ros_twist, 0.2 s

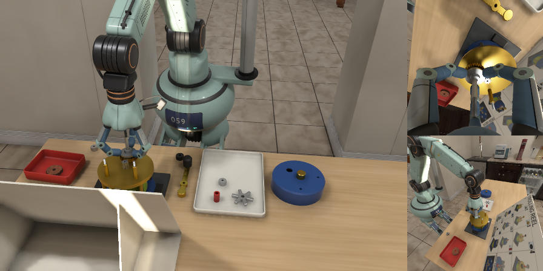R 531 3 112, 0 -1 -100, 99 11 0, 31, tips 0 -24 132, 21 11 133, -20 11 133. Base. Camera 1197 334 661, -80 -18 -57, -22 98 0

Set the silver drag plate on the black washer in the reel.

twist: {linear: {x: 0.000, y: 0.000, z: 0.000}, angular: {x: 0.00, y: 0.00, z: 0.00}}
gripper: {position: 0.043}
thumb: {thumb_x: 0.000, thumb_y: -0.023, thumb_z: 0.000}
index: {index_x: 0.020, index_y: 0.012, index_z: 0.000}
middle: {middle_x: -0.020, middle_y: 0.012, middle_z: 0.000}
cmd_vel: {linear: {x: 0.000, y: 0.000}, angular: {z: 0.00}}
